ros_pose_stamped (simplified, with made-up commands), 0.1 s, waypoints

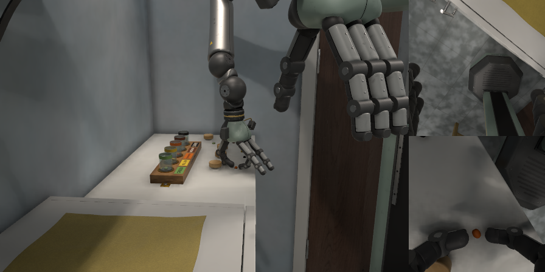R 209 -372 0, -3 5 -100, -45 89 5, 16, tips 0 -18 128, 23 103 129, 0 16 131, -23 103 129. L 433 220 290, 0 0 -100, 0 -100 0, 126, tips 0 76 145, 23 -74 147, 0 -74 147, -23 -74 147. Base. Camera 711 522 360, -40 -88 -25, -91 41 -2
right_pose: {position: {x: 0.2086, y: -0.3720, z: 0.0002}, orientation: {x: 0.232, y: -0.972, z: -0.026, w: 0.008}}
right_gripper: {position: 0.0164}
right_thumb: {thumb_x: 0.0000, thumb_y: -0.0177, thumb_z: 0.1281}
right_index: {index_x: 0.0230, index_y: 0.1025, index_z: 0.1290}
right_middle: {middle_x: 0.0000, middle_y: 0.0165, middle_z: 0.1306}
right_ring: {ring_x: -0.0230, ring_y: 0.1031, ring_z: 0.1286}
left_pose: {position: {x: 0.4325, y: 0.2197, z: 0.2897}, orientation: {x: 1.000, y: 0.000, z: -0.001, w: 0.000}}
left_gripper: {position: 0.1261}
left_thumb: {thumb_x: 0.0000, thumb_y: 0.0757, thumb_z: 0.1449}
left_index: {index_x: 0.0230, index_y: -0.0741, index_z: 0.1465}
left_middle: {middle_x: 0.0000, middle_y: -0.0741, middle_z: 0.1465}
left_ring: {ring_x: -0.0230, ring_y: -0.0741, ring_z: 0.1465}
base: {forward: 0.0000, left: 0.0000, turn_left: 0.000}

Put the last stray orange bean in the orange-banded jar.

right_pose: {position: {x: 0.2089, y: -0.3714, z: -0.0002}, orientation: {x: 0.230, y: -0.973, z: -0.026, w: 0.008}}
right_gripper: {position: 0.0069}
right_thumb: {thumb_x: 0.0000, thumb_y: -0.0136, thumb_z: 0.1291}
right_index: {index_x: 0.0230, index_y: 0.1014, index_z: 0.1300}
right_middle: {middle_x: 0.0000, middle_y: 0.0115, middle_z: 0.1306}
right_ring: {ring_x: -0.0230, ring_y: 0.1039, ring_z: 0.1287}
left_pose: {position: {x: 0.4322, y: 0.2195, z: 0.2904}, orientation: {x: 1.000, y: 0.000, z: 0.000, w: 0.000}}
base: {forward: -0.0005, left: -0.0004, turn_left: 0.000}
